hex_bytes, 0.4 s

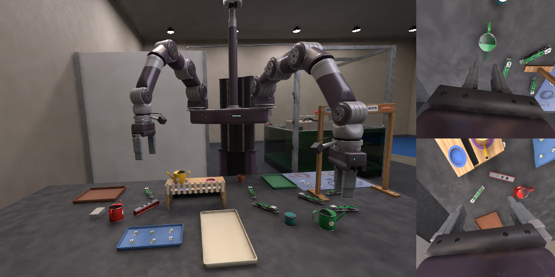R -250 155 764, 1 100 0, -20 1 -98, 94. L 386 240 547, 0 100 1, 10 -1 99, 28. Base. Camera 352, 0 13 99, 100 3 0

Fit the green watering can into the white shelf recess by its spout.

8048017FF8008008000007CD7BD94B7FC805734B36800800800
